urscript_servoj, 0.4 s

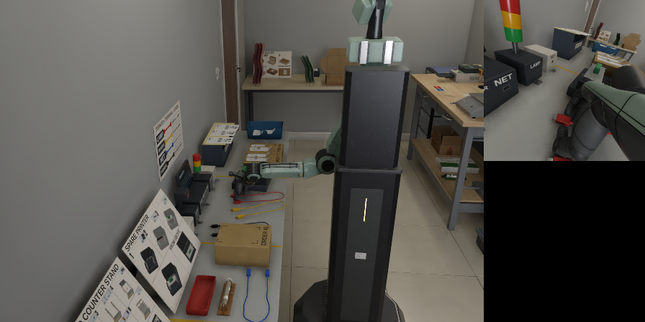R joints -95 17 71 -39 -70 103, 145 610 -2, -5 37 -93, 99 12 -1, 14, tips 22 33 128, 23 80 130, 8 52 90, -14 48 80. Torso joints 717. Base. Camera -1764 241 1059, 90 15 -40, 16 -99 -3
servoj([-1.6588, 0.2996, 1.2370, -0.6743, -1.2243, 1.8015])
rq_move(223)
set_thumb([0.022, 0.033, 0.128])
set_index([0.023, 0.080, 0.130])
set_middle([0.008, 0.052, 0.090])
set_ring([-0.014, 0.048, 0.080])
set_torso([0.717])
set_base([0.000, 0.000, 0.0000])

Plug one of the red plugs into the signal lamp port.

servoj([-1.6587, 0.2999, 1.2362, -0.6741, -1.2239, 1.8015])
rq_move(241)
set_thumb([0.022, 0.038, 0.128])
set_index([0.024, 0.073, 0.130])
set_middle([0.008, 0.052, 0.089])
set_ring([-0.014, 0.049, 0.080])
set_base([0.000, 0.000, -0.0006])
